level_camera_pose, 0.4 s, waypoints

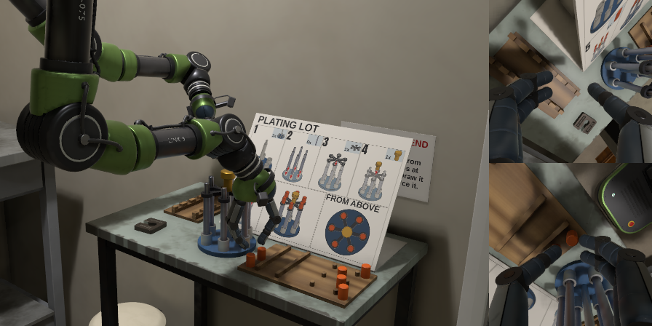R 29 479 1083, 0 100 0, -96 0 -29, 22, tips 0 -20 145, 12 19 147, -12 19 146. L -63 380 1401, 29 94 -18, 4 -20 -98, 44, tips 0 31 145, 12 -30 147, -12 -30 147. Camera 1389, 1 28 96, 100 -3 0
R507620521500600500404500471022t500500500i500500500m500500500 L484595600529594482504480402044t500500500i500500500m500500500

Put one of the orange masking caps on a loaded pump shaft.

R507622521500600500404500471022t500499500
